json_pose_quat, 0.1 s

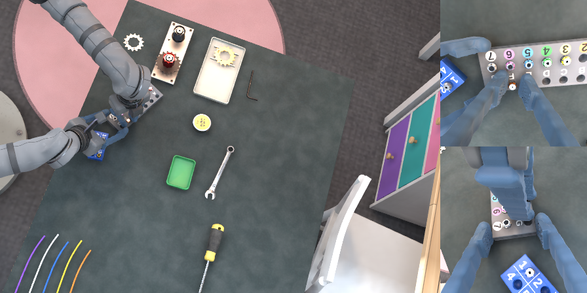R 627 79 23, 27 69 -67, 93 -36 0, 59. L 657 111 29, 0 0 -100, 59 81 0, 16. Camera 875 -466 1576, 3 37 -93, 91 37 18
{"right": {"position": [0.627, 0.079, 0.023], "rotation": [0.230, -0.751, -0.519, -0.336], "gripper": 0.059}, "left": {"position": [0.657, 0.111, 0.029], "rotation": [0.002, -0.309, -0.951, 0.000], "gripper": 0.016}}

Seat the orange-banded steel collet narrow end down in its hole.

{"right": {"gripper": 0.054}, "left": {"position": [0.656, 0.110, 0.028], "rotation": [0.002, -0.310, -0.951, 0.001], "gripper": 0.009}}
